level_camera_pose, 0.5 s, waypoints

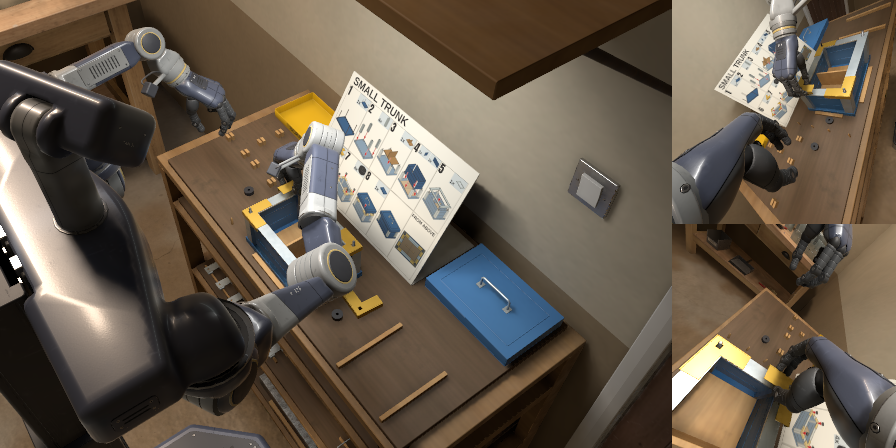R -104 1077 1043, 1 100 2, -60 -1 80, 22, tips 15 29 124, 23 66 125, 7 66 125, -10 43 56, -22 41 51. L -286 1004 1152, 0 100 0, -100 0 7, 33, tips 15 -22 124, 24 -70 125, 6 -71 125, -10 -40 66, -21 -39 60. Base. Camera 1222, 0 76 65, 100 0 0
R474769511501600502440499580022t500500500i500500500m500500500r500500500l500500500 L429751538500600500400500507033t500500500i500500500m500500500r500500500l500500500 B500500500

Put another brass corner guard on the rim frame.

R474773511500600502440499580007t501506499i501497500m500496499l501500501 Li500501500m500501500
